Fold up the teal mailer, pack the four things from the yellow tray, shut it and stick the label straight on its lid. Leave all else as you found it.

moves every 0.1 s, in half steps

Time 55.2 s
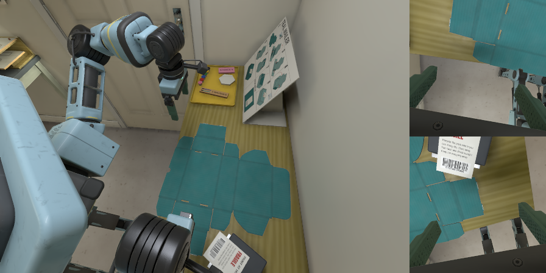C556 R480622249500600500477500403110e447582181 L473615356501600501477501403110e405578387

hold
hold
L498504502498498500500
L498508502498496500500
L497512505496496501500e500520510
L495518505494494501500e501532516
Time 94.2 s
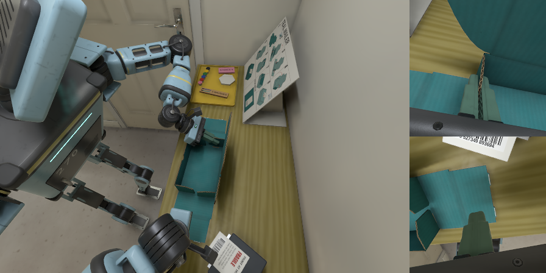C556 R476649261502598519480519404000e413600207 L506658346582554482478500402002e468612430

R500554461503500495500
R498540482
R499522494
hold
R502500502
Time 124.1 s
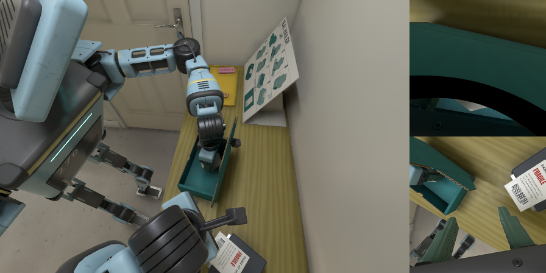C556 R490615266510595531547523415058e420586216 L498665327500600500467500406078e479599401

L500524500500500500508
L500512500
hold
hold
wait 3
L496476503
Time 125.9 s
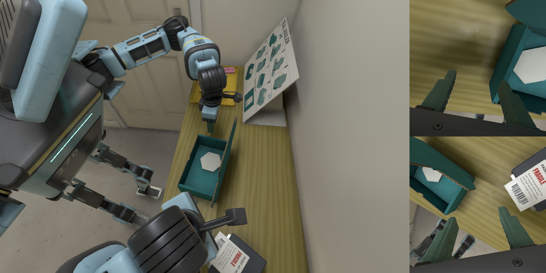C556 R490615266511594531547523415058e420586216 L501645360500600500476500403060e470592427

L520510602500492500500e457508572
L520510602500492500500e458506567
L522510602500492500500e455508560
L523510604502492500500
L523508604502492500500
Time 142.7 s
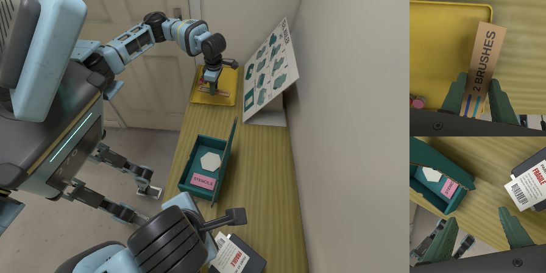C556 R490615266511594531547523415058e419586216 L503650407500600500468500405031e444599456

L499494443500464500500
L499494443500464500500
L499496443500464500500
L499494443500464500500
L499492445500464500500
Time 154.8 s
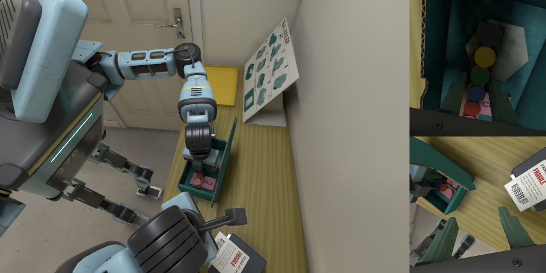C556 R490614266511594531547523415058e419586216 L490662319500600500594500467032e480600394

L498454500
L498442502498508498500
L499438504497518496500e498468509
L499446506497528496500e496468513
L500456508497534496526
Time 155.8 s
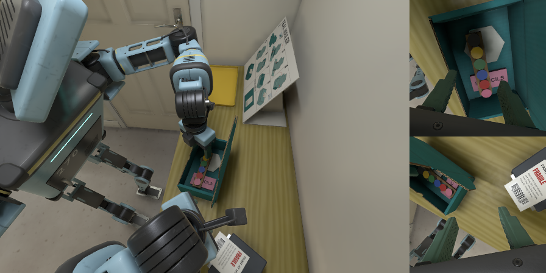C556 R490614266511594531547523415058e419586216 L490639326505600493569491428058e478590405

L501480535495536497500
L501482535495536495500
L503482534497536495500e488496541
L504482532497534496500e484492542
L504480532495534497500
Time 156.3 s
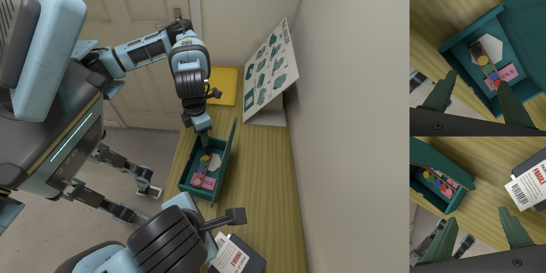C556 R490614266511594531547523415058e419586216 L490633335506599487540486409058e474590417

L509480533495536497500
L512478530497536495500
L514480530497534495500
L516480527495534495500
L520478527495536497500
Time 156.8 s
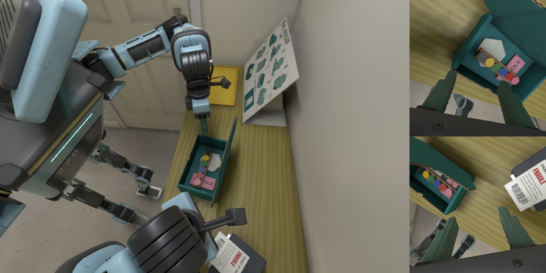C556 R490614266511594531547523415058e419586216 L494628344506598481506480402058e470590426

L521478524497536496500
L523478524497536495500
L523478524495536495500
L521480522495536495500
R500500502 L523480522497534495500e492496512
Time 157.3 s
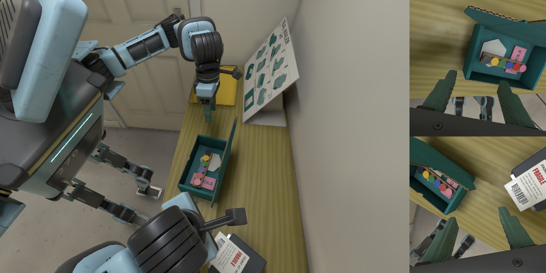C556 R490614266511594531547523415058e419586216 L499622350502597475472477407058e468591430

R503502505 L525480522497534495500e495494507
R506502511 L525478522495536497500e497498505
R510504518 L528482517495536497500e502500498
R513508524 L533486512497536495500e506498489
R515506524 L535490503497536495500
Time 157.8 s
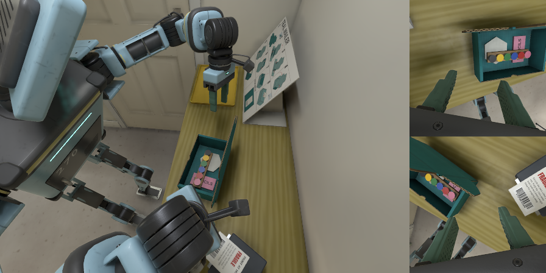C556 R492615270510594531547523415058e422586218 L507616356497596472441476423058e468590430

R515504524 L535492493495536495500
R513502526 L536496487495536495500
R513506524 L535504481497534495500
R512506518 L533506479497534495500
R509504515 L531506480497534495500
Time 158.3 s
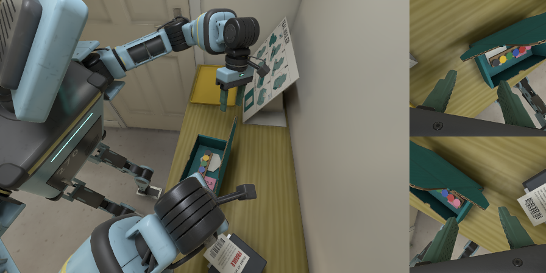C556 R496617276510595531547523415058e426586224 L517616352491595470418476448058e472591421

L525504483497528495500
L518504486497520496500
L509502494498510498500
R500500500
L500500500
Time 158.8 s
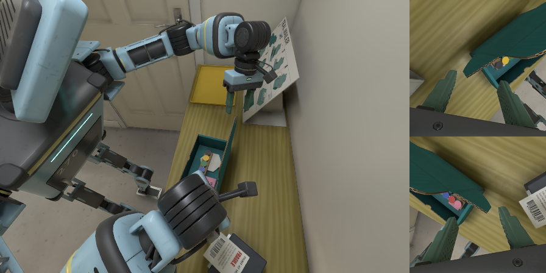C556 R497617277511594531547523415058e426586225 L521617349489594469410477463058e475591416

hold
R500504502 L500504498
R504528509 L496526491
R505552515500498500500 L493550485e498518509
R505556517 L495554485
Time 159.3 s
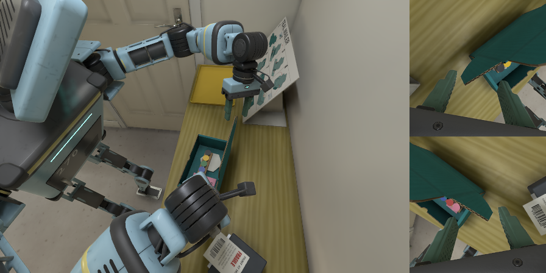C556 R497625279510595531548523415058e427589225 L520624347489595469410477462058e475594416

R505542515500502500484 L495544487500498500484
R498524511500516502500 L493526493500484502500
R493508505500530502477 L490508500500470502479
R489502504500536498500 L486500503500464498500
R487500507497536496490 L484500501499464496489
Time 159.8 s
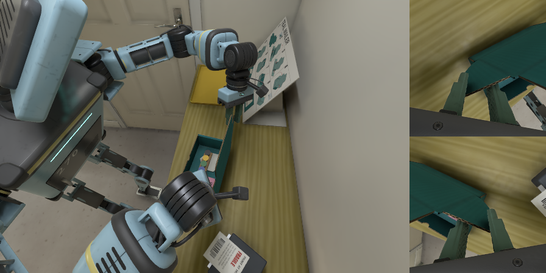C556 R496629281517595528528522407023e426592223 L517629346497595468421478443022e473597420

R487502509497528496500e492484489 L484502501499472494500
R491502508497522495500 L488502500501478494500e490494520
R491502508495520495500 L487504498501480496500
R494502509495518497490 L489504498501482496491
R492502512495518497490 L487504496501482494500
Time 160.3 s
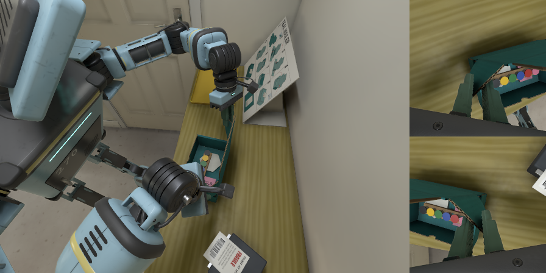C556 R493629284526595519509518402013e424588221 L514629346509595469433483428013e471596426

R494504509493520497496 L489504496503480493500
R494506509493520497500 L489506496503482495500
R496506511493520497500 L489506494503482495494
R497506515491518498500 L488506492505480493500
R499506516489518498500 L492506491505480493500
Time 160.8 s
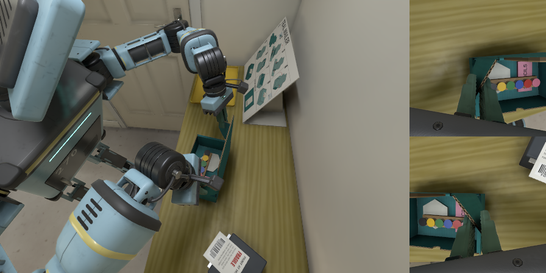C556 R492630287532595507491510401010e426585224 L510629344522595476446491416006e470595426

R500506518488518500504 L492508491505482495500
R501502516490514500500 L495508493504484497500
R502502508496508499496
L502506498500498500503
hold
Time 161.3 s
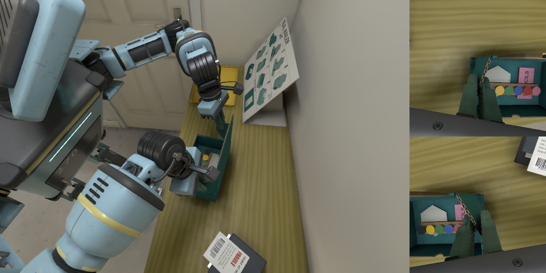C556 R492630289532595498482504402011e428583229 L509629343526594480453495412005e471594425

hold
R500500500 L500500500500500500500
hold
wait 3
R500500502498502500500 L502502498498498500500
R499498504498506500500 L501504496500496502495
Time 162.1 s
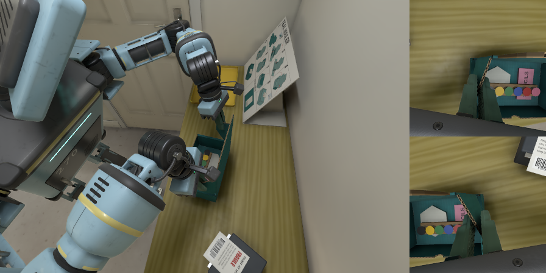C556 R492631289532595497481504402011e428583230 L509629343527594481454495411005e471594424

R500498510496510501500 L499506494502490500500
R502500512494514501500 L496506491504484499500
R504504511494518501500 L495508487504482499500
R504502511494518501500 L493508487504482497500
R504500507494516501500 L496508489502484500500
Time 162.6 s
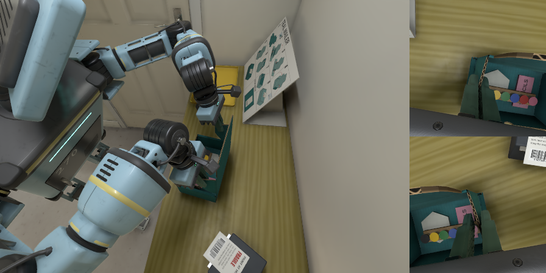C556 R492631292530595488467499406011e431581236 L508630340531594489468500405002e473593420

R504500507498514500500 L498506492500488502500
R503500504500508500500 L499506494500494502500
hold
R500500500
hold
R500502500500500498500
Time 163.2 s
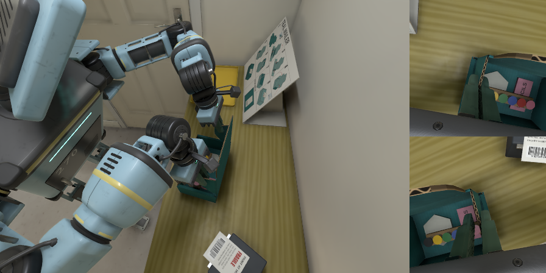C556 R492631293530595486463498407011e432581238 L508630340532594491473500404002e474592418

R498508500496500489500
R498516500490500480500
R496518503489502476500
R496518503489502474500e498490502
R496518503489500474500
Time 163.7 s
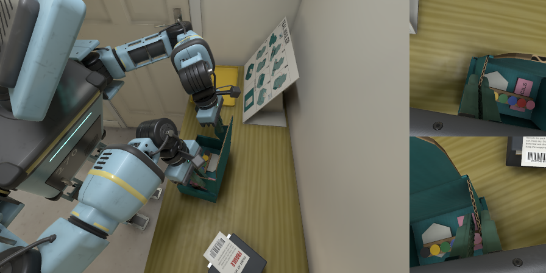C556 R492634293546586478461498408011e431580238 L508630340532594491473500404002e474592418

R496518503489500476500
R495518503489500476500
R494516501489500476489
R496510499495498485500
R497504496503494493500
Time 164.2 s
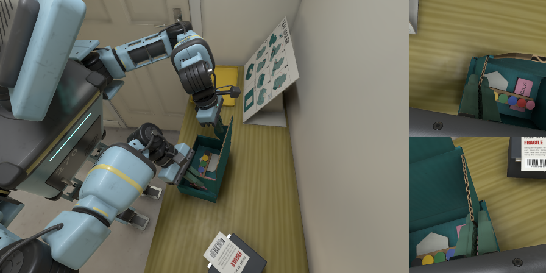C556 R490638294563572471461498408003e432580239 L508630340532594491473500404002e474592418

R499500496504494497500
L500506498
R502498502499500494500 L496502499497500496500
R502496502495500487500 L496500499496500489500
R510500498491500477500 L502504498492502479500
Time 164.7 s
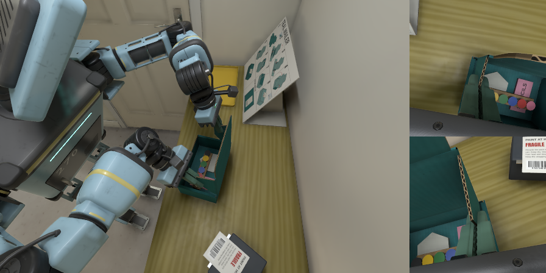C556 R490638293567569473463500407002e431581237 L508630340536593490473500404002e473593419

R518506497490498469500e507504515 L507508496488502472500
R526512495489498465500e510510520 L513514493488502468500
R529514492489498463500e513520522 L518518490487500466500
R531516492489498463500e513524524 L520520490487500466500
R529520492489498463500 L516524491487502466500e493528516
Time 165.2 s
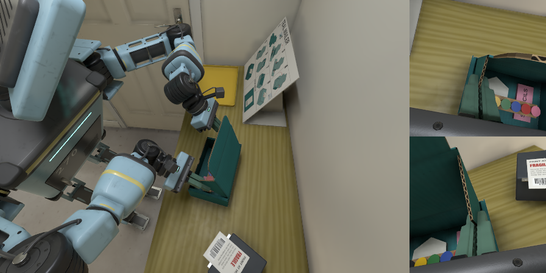C556 R496642291585542467463502407002e434585242 L512633338562576482473499404002e471598425

R522520496489500465500 L509524494488502470500e491524518
R510518500491500473500 L502522498489502476500e491522516
R502518502493498485500 L498522498493502487500
L498508498
hold
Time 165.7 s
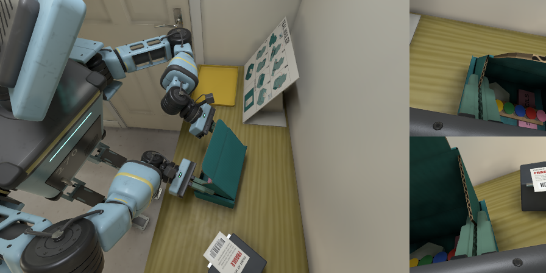C556 R499646290591523465464502407002e437590247 L513638338576561477473498404002e470603427

hold
L500504498498502502516
hold
hold
L500500500
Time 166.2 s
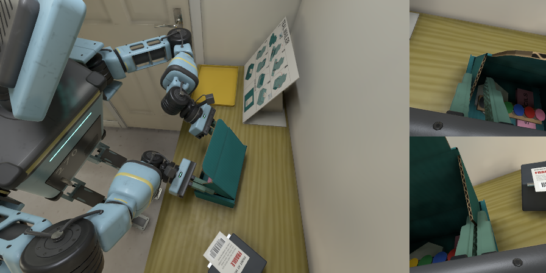C556 R499646290591523466464502407002e437590247 L513638338575561476472497404018e470603427

L487488505
L462468514
L459456531502502502500
L483460556506508501500
R502500500500502498500 L505470564511514502500
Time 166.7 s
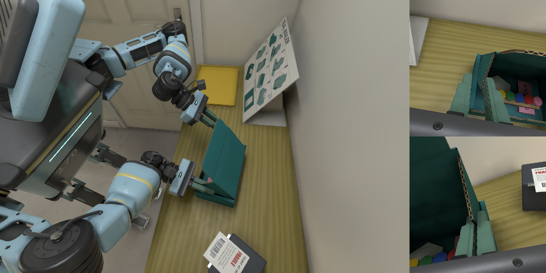C556 R499646290591523466465503406002e436590247 L506630347574563475468500405018e465600435

L510476551515522505500
L513474534522528506500
L517470523521530504500
L521468512521530504500
Re500498502 L523466504522530506500e503474495
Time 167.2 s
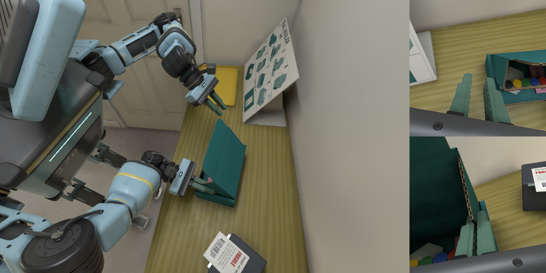C556 R499646290591523466464503407002e437590247 L511622354563572469443515419018e458595444

Re500504498 L525466493522530506500e509472484
L526468487521530504500
L526470485523530504500
L525468483521530504500
L522472477522530506540
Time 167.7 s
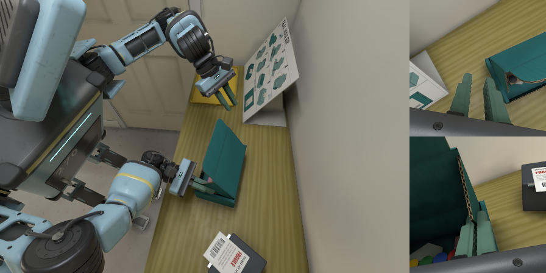C556 R499646290591523466464503407002e437591247 L518613350549581468422525443019e463588438

L519472474521530504540
L516476468521530504540
L511482463521530504540
L506488460521530504535
L500494457521530504500
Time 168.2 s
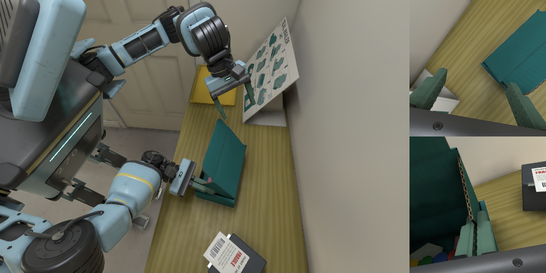C556 R499646290591523466464503407002e437591247 L521607340537589473408530474089e470582423

L495500456521528504500e519478441
L491504457521528504500e517476440
L491504457522530506500
L491506457522530506500
L490508457521530504500
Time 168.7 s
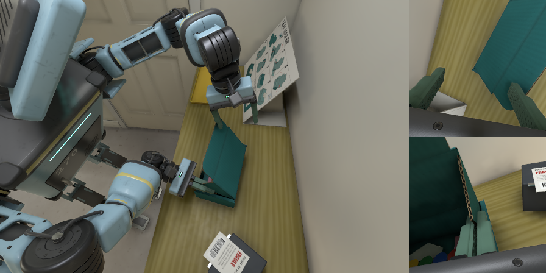C556 R499646290591523466464503407002e437591247 L518608328525595484404527507090e475578406

L490506457521530504500
L491504453519526504500
L489504445517522503500
L481514457511516502500
L471528485504508501500
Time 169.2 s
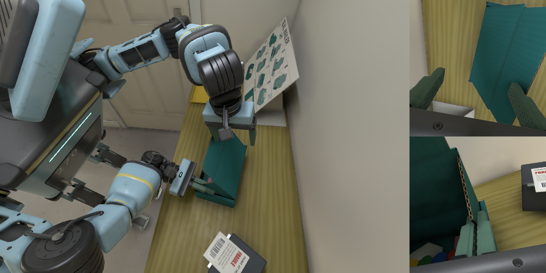C556 R499646290591523466464503407002e437591247 L514611316520598493407521531090e476576389

L467536509e503512524
L472540512e503514526
L479546508e503514518
L485550505
L489550504500500500491
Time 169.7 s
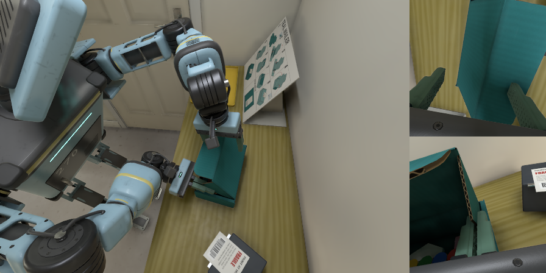C556 R499646290592521466464503407002e437591248 L508622318520598493407521531089e477580394

L493550504
L496548503500500500473
L500544502
L504534499498498500474
L506528499
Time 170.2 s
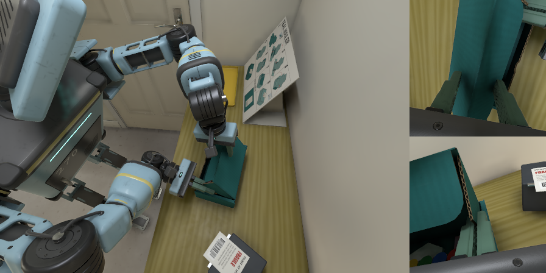C556 R499646290591523465464503407002e437591247 L508632318519598493407520531042e478585395

R500498500500500500515 L508520498500500498484
L508518500500500500500
L506516501
hold
hold
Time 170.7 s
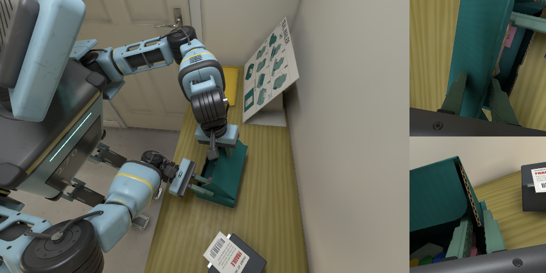C556 R499646290591523466464503407017e437591247 L509633318519598493407520531031e478586395

hold
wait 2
R479494508
R456486517 L502506502500498498500
R441482522e502492508 L498512502496498491500
R438480518498500500500e501488514 L493516504495500483500e497500525
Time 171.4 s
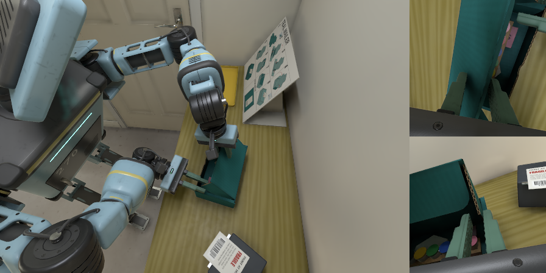C556 R491643293591523466464503407017e437590248 L508634318522597492408524530031e478587396

R449476492493500504500e496478491 L489518506494500481500
R468472461487500509513e485464466 L491518506492500481500
R479480457480498514500e484462469 L487530507492500479500
R488488470473496518500e487460484 L485536507491498475500
R491494475469496520500e488462492 L485542507491498475500
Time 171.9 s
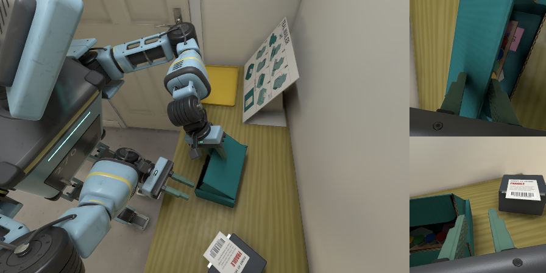C556 R482638287590526464467485407030e434581243 L505639319543589486415545528032e478588403

R493492473469496520500e487462494 L489542504491500475500
R494494471471496520500e487466494 L495542503491500475500
R498500470471496520500e488472492 L495540503492500479500
R500504471469496520500e490472500 L495520503500500500500
R502508471469498520500 L495500503509500525506
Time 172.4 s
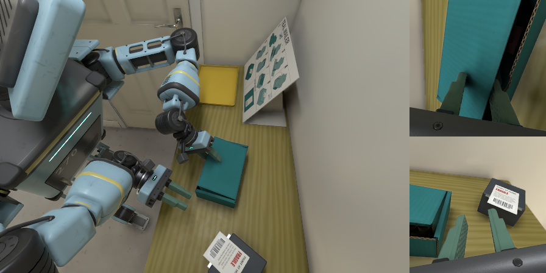C556 R480637279585532459477453415030e430572241 L502648320558579481425561525032e478593406

R505508473471498520500 L496494503511500535500
R507510474471496520500 L496500503511498535509
R509514474469496520500 L495506503513498536500
R509516476469496520500e499484516 L496506503513500536515
R512516479471496520500e501488516 L495508503513500534500
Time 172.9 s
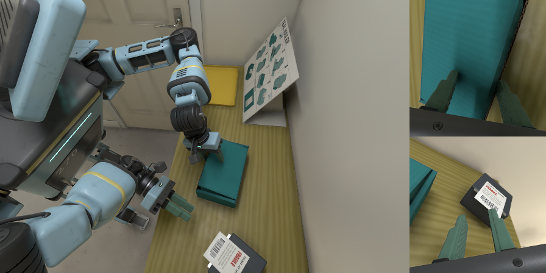C556 R482640272580536452491428431030e429568243 L501648321528596491409529530061e478592402

R512514479471496520500e503504505 L491506504511500535512
R510518480471496520500e505508505 L489512504511500535500
R512518479471496520500e506514501 L492514502511500533500
R512516479469496520500e507522495 L496518501508500521500
R512516479469496520500e506514501 L498520500
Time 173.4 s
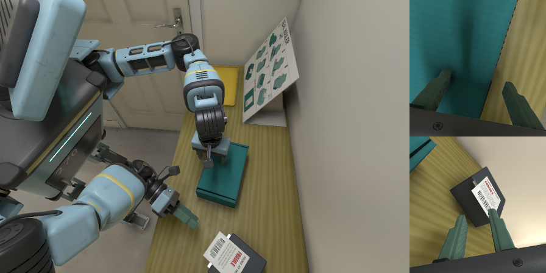C556 R485645266575536445509411455030e431570244 L499650321500600499405500531073e479593395

R512516479471496520500e506516501 L498518500
R513514481473496518500e505518497 L498514500
R509512484476498515500e506516501
R506510489484498511500e504504507
R505504495491498506500e501498506
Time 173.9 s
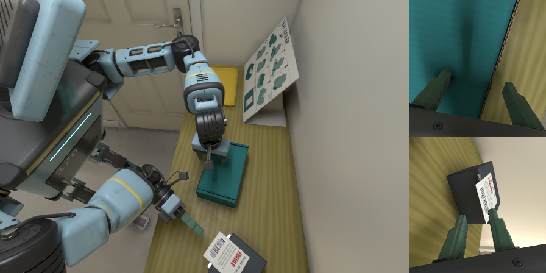C556 R488648261571534439525406477030e432574245 L499651321501600499405501531073e479594395

hold
hold
hold
R523502481e496516470 L498494500
R542504465e494536448 L502474498501500504460
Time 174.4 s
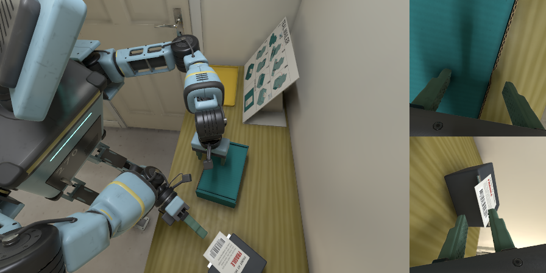C556 R492648258571534438526406478030e432575243 L499650321500600500405500531073e479594395

R543504461e492538449 L522456479500500502460
R533502469e492532461 L542450463500500500460
R521500482e492522471 L551448457502500500460
R511500492500500500470e497516486 L551448457500500500469e498476437
Re498508492 L540458466e493478446
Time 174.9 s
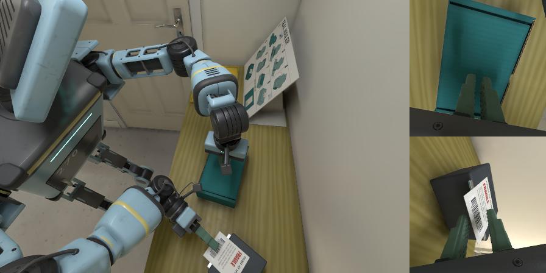C556 R498649252571534438526406478019e430583233 L510636311499600499405499531004e479588382

L528468476500500498500
L514488489
hold
hold
hold
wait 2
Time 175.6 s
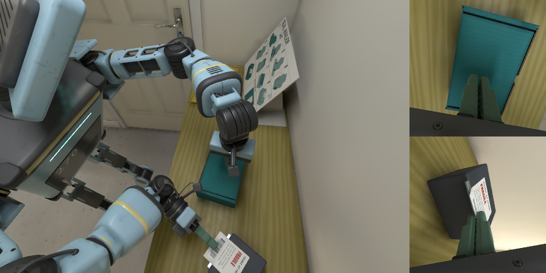C556 R498648252571533438525406479000e430583233 L513633309500600500405500531003e478586377

R498494502
R495480505
R478452513
R462438524
R469448549500492500500e495460515
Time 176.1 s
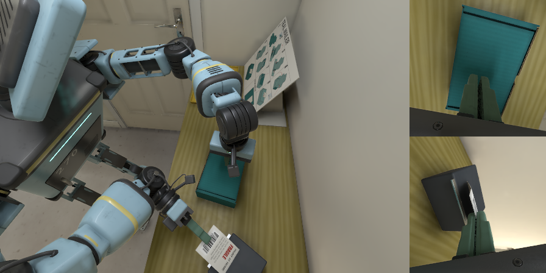C556 R493638256572534439526406478000e428577232 L513633309500600500405500531003e478586377

R485470576500486500500e509476535
R500488592500482500500e517490546
R506500595500478500500e520500549
R509502596500476500500e520506549
R511502598500476500500e518504549
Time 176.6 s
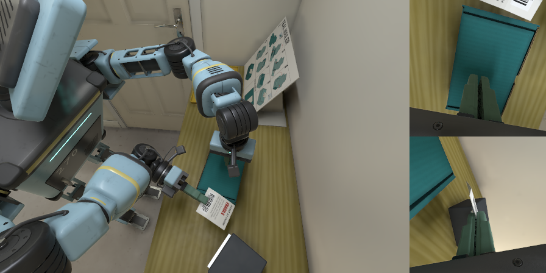C556 R493635282582534454530406484000e432575244 L513633309500600500405500531003e478586377

R519502596500476500500e516504550
R524502593500478500500e513504546
R526502593500480500500e514512552
R528504588502486500500e513514555
R522510569502492500500
